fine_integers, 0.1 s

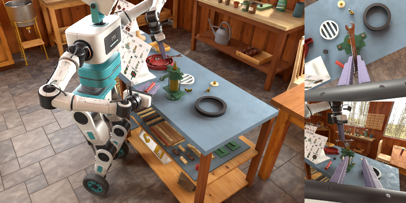R 444 -219 337, 16 98 -14, 99 -16 0, 40. L 397 146 317, 22 16 -96, 56 -83 -1, 12. Base. Camera 785 -1251 1037, -26 77 -59, 95 31 -1
44356,-21938,33731,-14394,-12264,-12526,3990,39736,14579,31715,-28910,-8815,-3978,1193,0,0,0

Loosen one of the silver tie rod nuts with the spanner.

44346,-21915,33754,-14410,-12253,-12548,3990,40284,11126,30199,-28804,-9470,-4109,0,-1,1,0
